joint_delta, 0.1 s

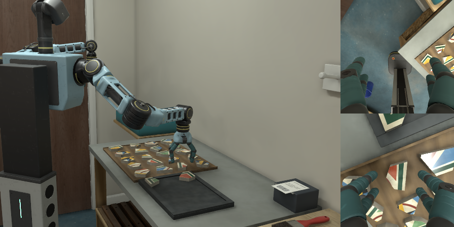R joints -38 50 35 98 -121 85 51, 276 -558 56, 0 0 -100, -42 91 0, 72, tips 19 -43 131, 19 45 131, -19 45 131, -19 -45 131. L joints 100 20 -87 79 -82 97 -30, 511 54 327, 0 0 -100, 0 -100 0, 112, tips 19 66 131, 19 -66 131, -19 -66 131, -19 66 131. Torso joints 831. Base. Camera -1296 -1051 636, 92 33 -22, 34 -94 2

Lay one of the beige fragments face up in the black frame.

R503500493495498494499481t500509500i500489500m500489500r500511500 B500500500
